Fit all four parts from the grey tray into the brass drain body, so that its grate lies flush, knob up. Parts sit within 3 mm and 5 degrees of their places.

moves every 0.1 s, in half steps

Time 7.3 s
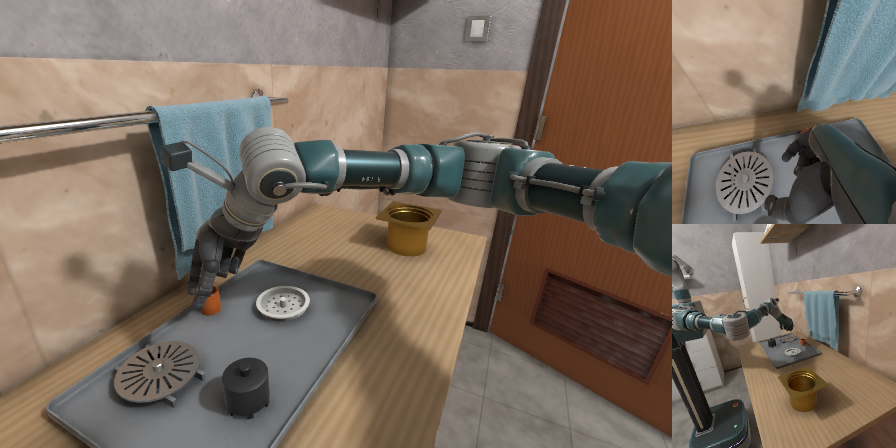C524 R452572358472588462455523586031t515515625i515578625m506544574r490540566l478539560e557534382

R486518548524526477500
R486518548524526477500
R486518548522526477500
R489518548522526477500
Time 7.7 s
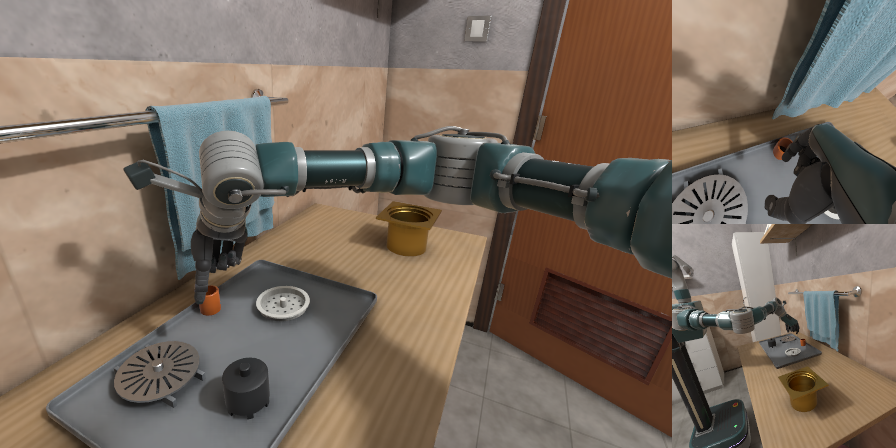C524 R449576368480596478473516595031t515515625i515578625m506544574r490540566l478539560e546531378

R489516548523526479500e445476472
R489518548525526478500
R491520545524524481500
R493524535520520486500
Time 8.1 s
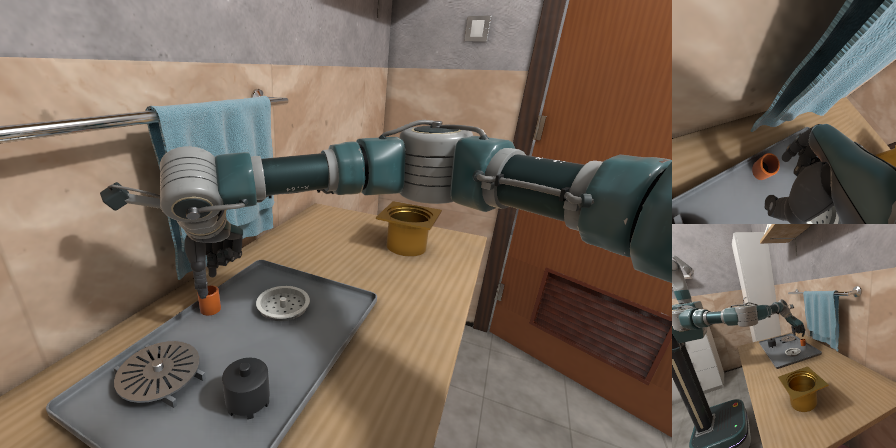C524 R447581380494600498494501600031t515515625i515578625m506544574r490540566l478539560e535528372

R496524522513514491500
R498516510
R501504502502502499500
hold
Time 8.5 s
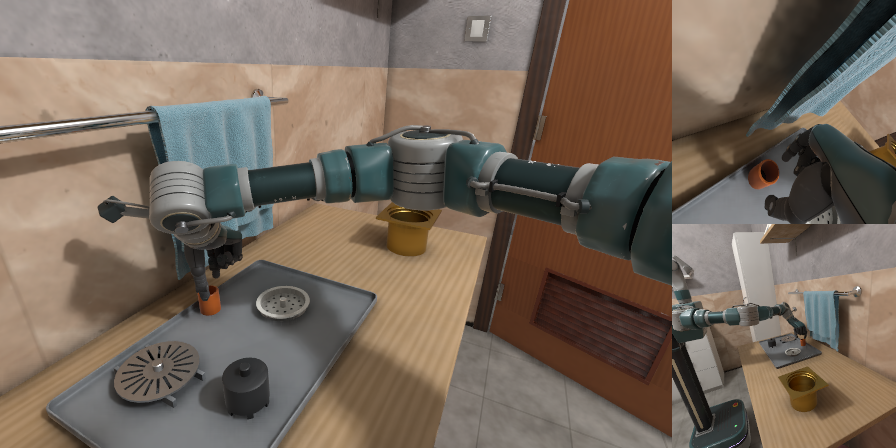C524 R447584383497600502498498600031t515515625i515578625m506544574r490540566l478539560e532529369

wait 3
R502498495
hold
hold
R499500498
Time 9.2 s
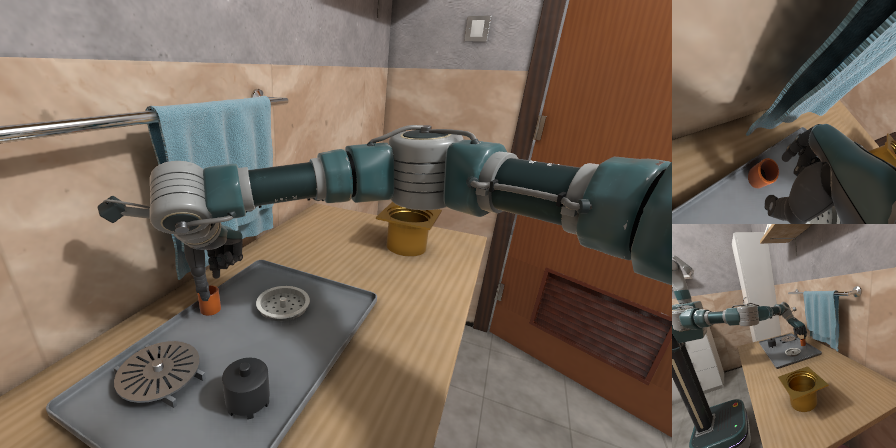C524 R447584382497600502498498600031t515515625i515578625m506544574r490540566l478539560e532529369

R495502503
R488508508
R487512509
R490518507
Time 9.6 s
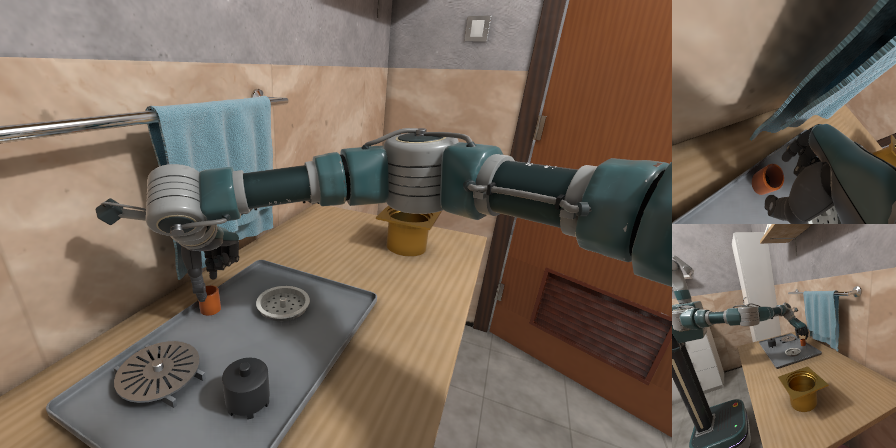C524 R445586384497600502498498600031t515515625i515578625m506544574r490540566l478539560e530530368

R496520505
R498518501
R499510498
hold
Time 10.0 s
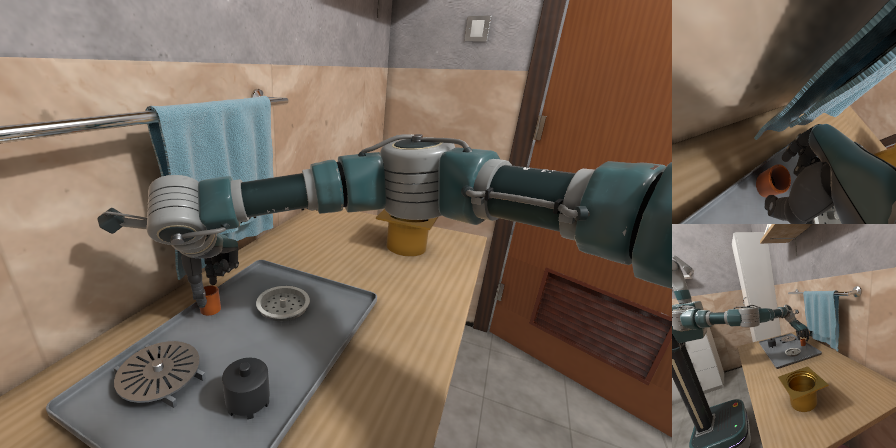C524 R444589385497600502498498600031t515515625i515578625m506544574r490540566l478539560e529532367

hold
Rt500504500i500497500
Rt500509500i500492500
Rt500513500i500488500
Rt500505500i500494500
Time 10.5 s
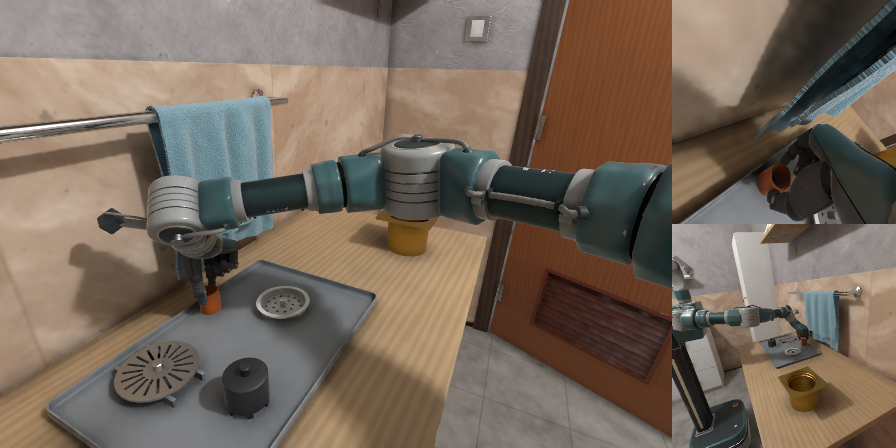C524 R444589385497600502498498600019t515524625i515571626m506544574r490540566l478539560e529532367

Rt501504499i501496499m500500499l501500499
Rt501509498i502491498m500500497r500500497l501500497
Rt501514496i502487496
R501494497i501487497m500500497r500500497
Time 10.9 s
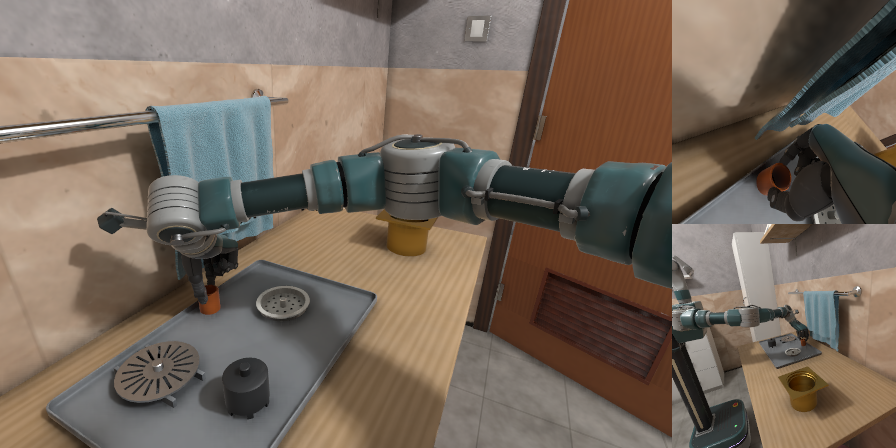C524 R444589385497600502498498600017t515525624i516570625m506544571r490540563l479539557e529532367

R504486498t501514497i501486497m500500497r500500497l501500497
R509472495t501514497m500500497
R519462497m500500497r500500497
R539452507502498499500m500500497r500500497l500500498
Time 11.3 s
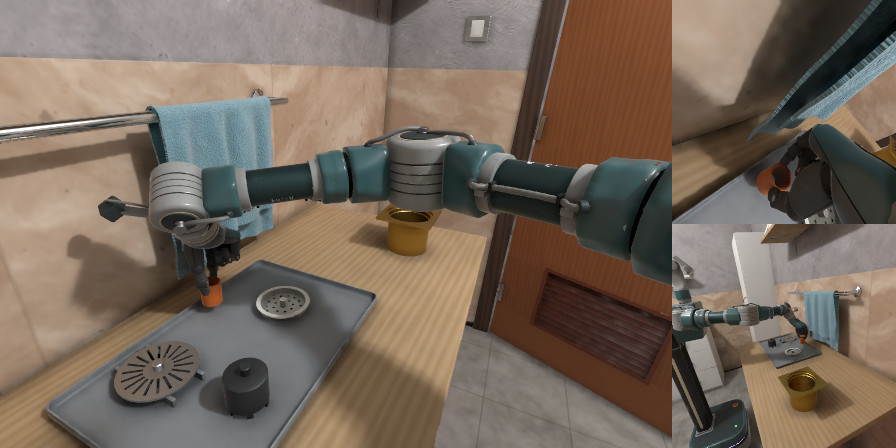C524 R446584385497600503498497600017t515525624i515570625m506544568r490540560l479539555e531529368

R564448519
R582446532499496498500m500500497r500501498l500501498
R590450544499496498500
R592456552499494498500
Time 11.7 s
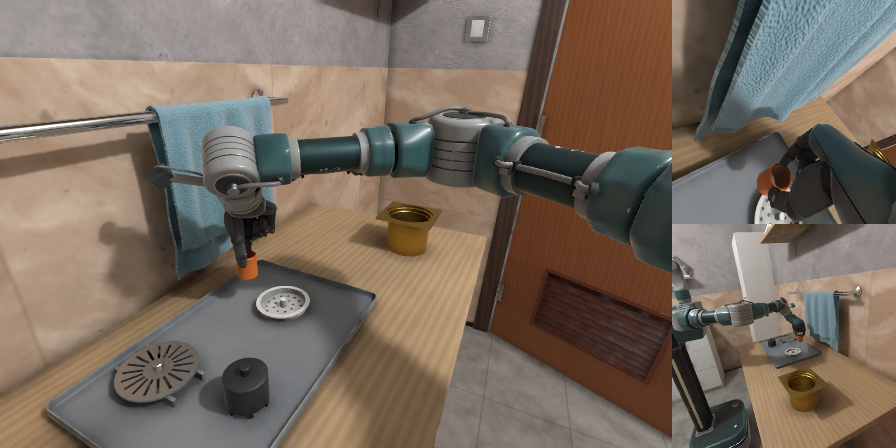C524 R463573393497600503495497600017t515525624i515570625m506544565r490540558l479540553e546524378

R591462555m500501498r499501499l500501499
R590464557499496498500
R590466557501496497500
R591470559501494497500r500501499l500501499
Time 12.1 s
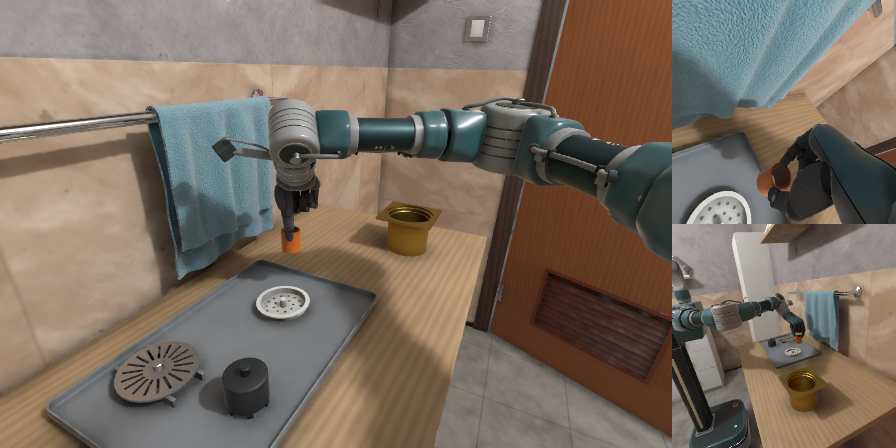C524 R482566405498600503492497600018t515525624i515570625m506545563r490541557l478541552e566521385

R590474562
R591474564499496498500
R590476562499496498500r500502499
R589478564501494497500
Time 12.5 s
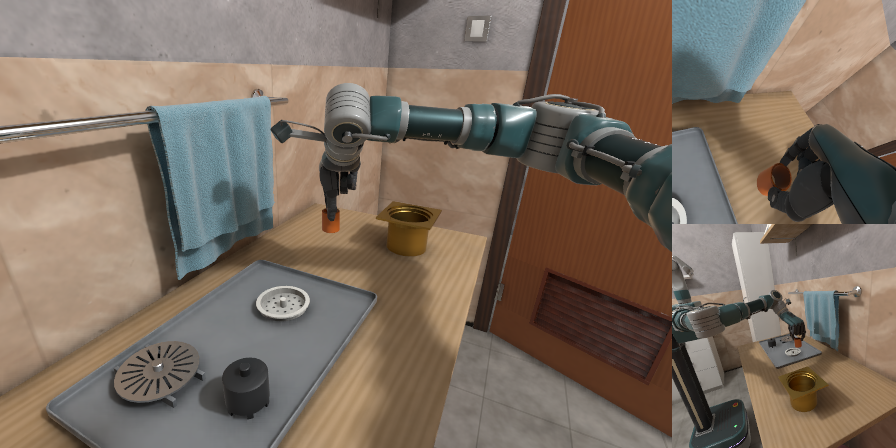C524 R500562418499600502489497599018t515525624i515570625m506545563r490542556l478542551e585521387

R589478564
R590480566501496497500
R590484566499496498500
R590488566499496498500
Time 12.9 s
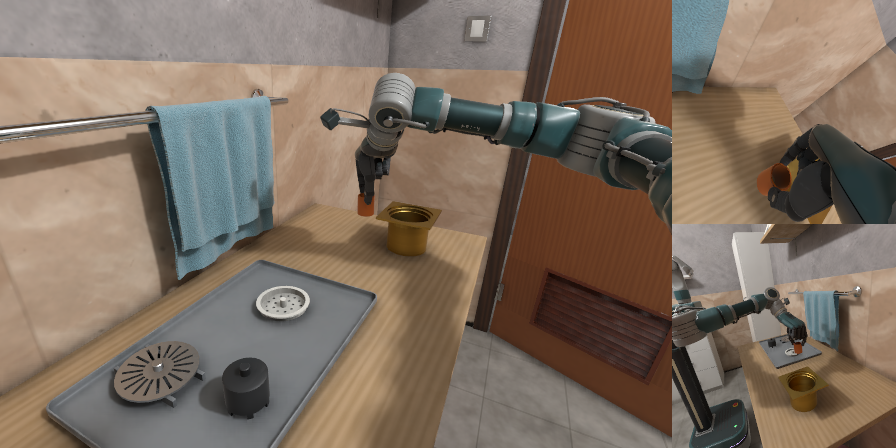C524 R519558433501600502485498599018t515525624i515570625m506545563r490543556l478542551e601522385

R588492567502496499500
R589496569502496499500
R588502567502494499500
R581510562
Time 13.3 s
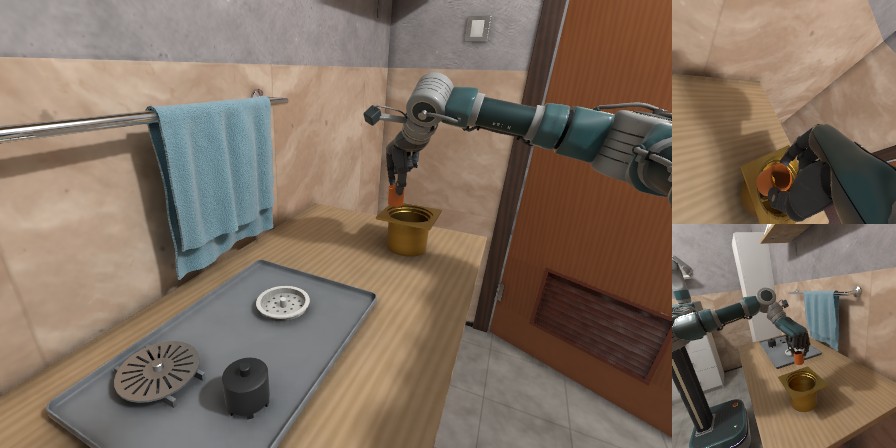C524 R537559447502600503482497598018t515525624i515570625m506545563r490543556l478542551e613523382

R569518552500496500500
R550524535
R530528519502498499500
R512518505
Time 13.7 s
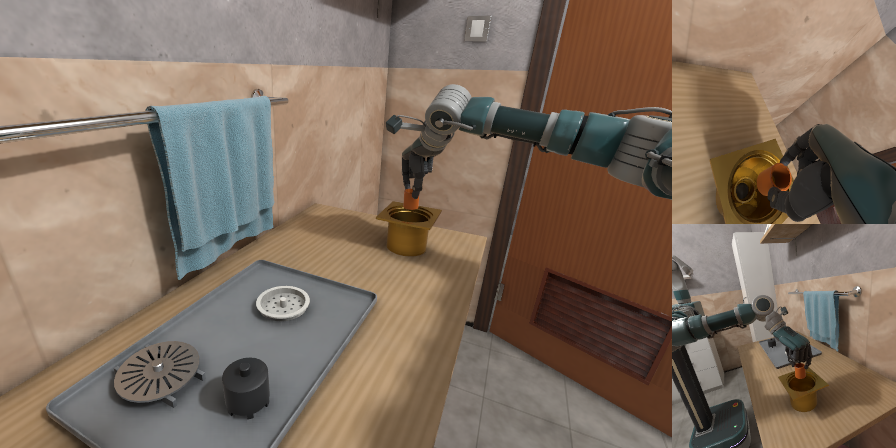C524 R546563454502600503480497598018t515525624i515570625m506545563r490543556l478542551e618524380

hold
R501498497500500500500
hold
hold
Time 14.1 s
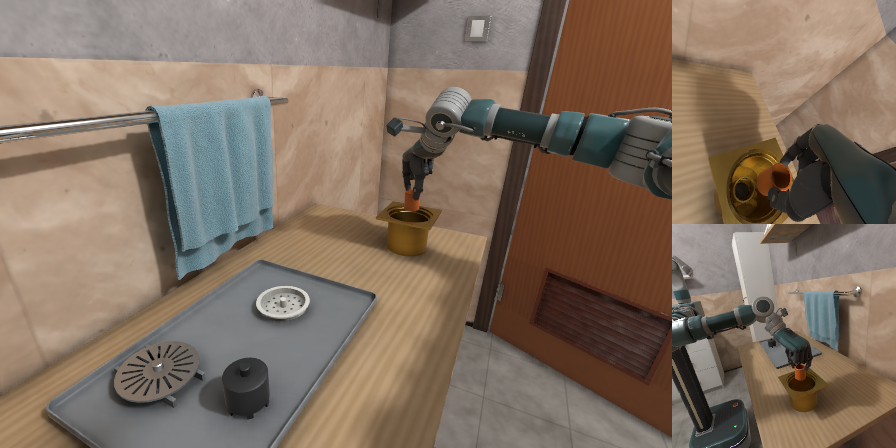C524 R546564454502600503480497598018t515525624i515570625m506545563r490543556l478542551e618524380

R498512496
R496528497
R496546497
R499554498
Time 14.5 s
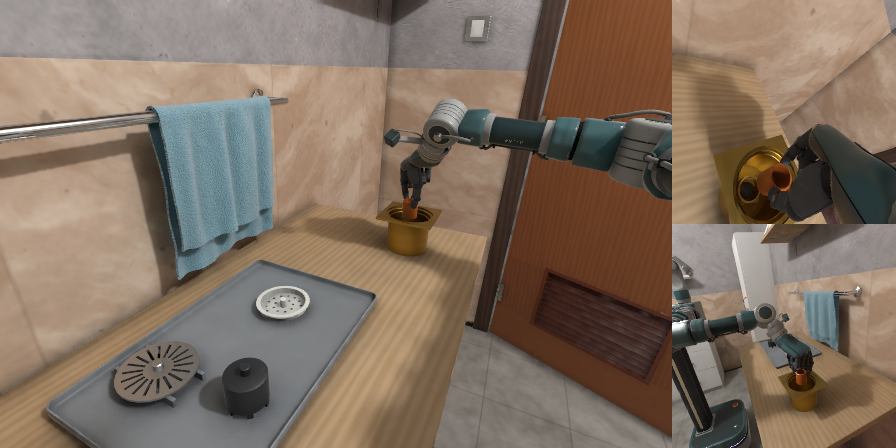C524 R546570454502600503480497598018t515525624i515570625m506545563r490543556l478542551e618525380

R501560497
R501558497
R501548497e493500504
R501534497e493498504
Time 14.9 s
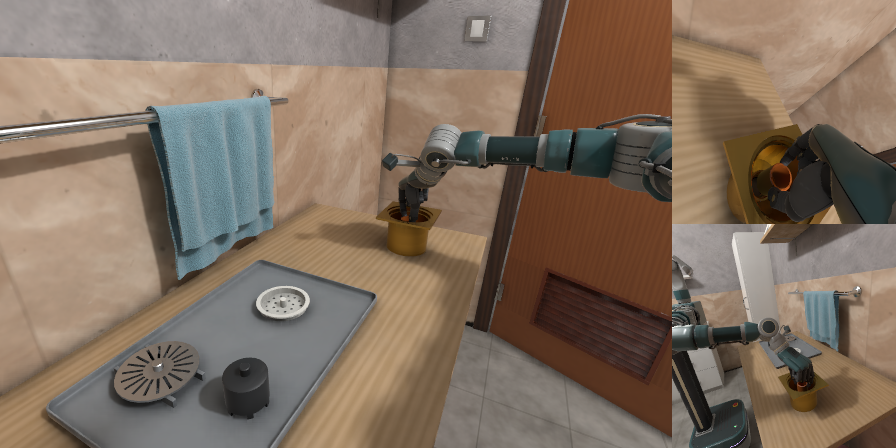C524 R545582455502600503480497598018t515525624i515570625m506545563r490543556l478542551e618526380

R501518497e494498505
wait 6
R501496497
hold
hold
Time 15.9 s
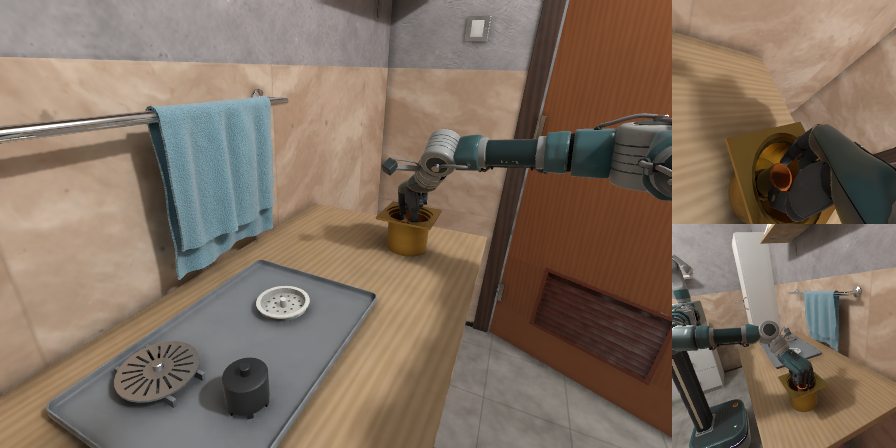C524 R545584455502600503480497598018t515525624i515570625m506545563r490543556l478542551e617525380

hold
R500504496501500497500
R502512495
R500518496
R501516497
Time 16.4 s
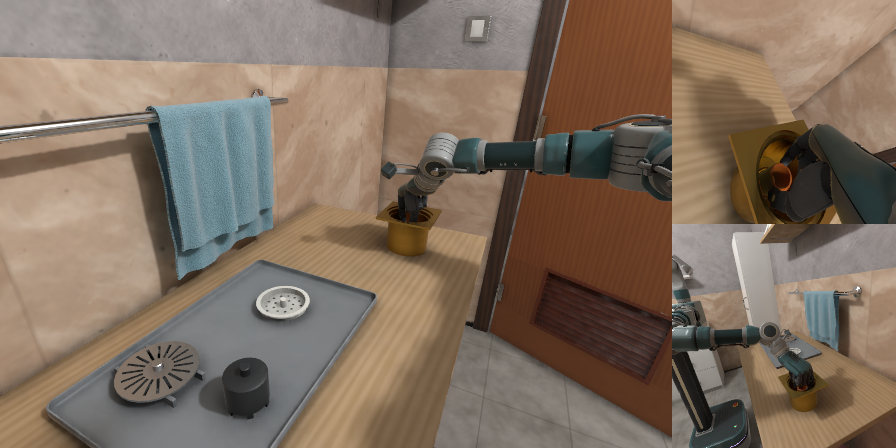C524 R545586454503600503480497598018t515525624i515570625m506545563r490543556l478542551e617525381

R501516497
R501514497
R501508497
R501502497
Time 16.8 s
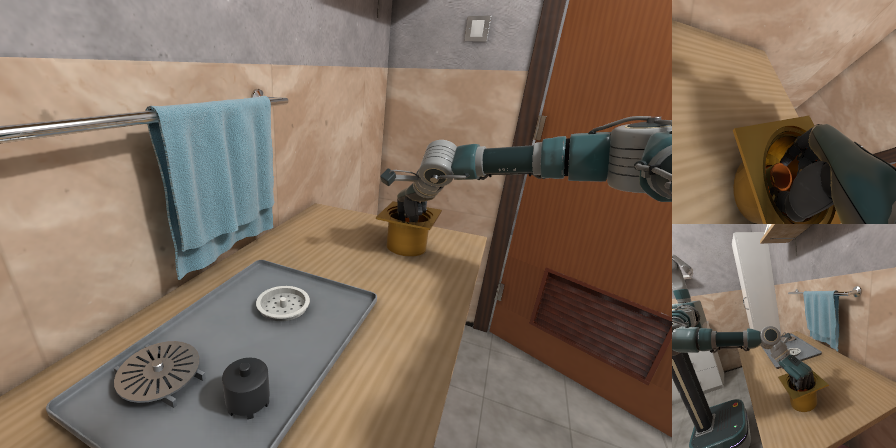C524 R545589454503600503480497598018t515525624i515570625m506545563r490543556l478542551e616526381

hold
hold
Rt500507499i501493499
Rt501500500i500499500
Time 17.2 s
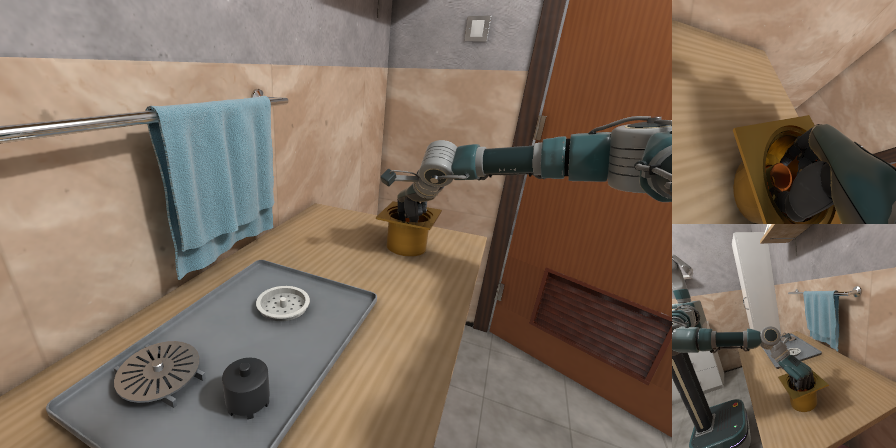C524 R546589455503600503480497598018t515524624i515570625m506545563r490543556l478542551e617526381

Rt500499500i500501500
Rt500499500i500502500
Rt500498500i500502500
Rt500498500i500502500
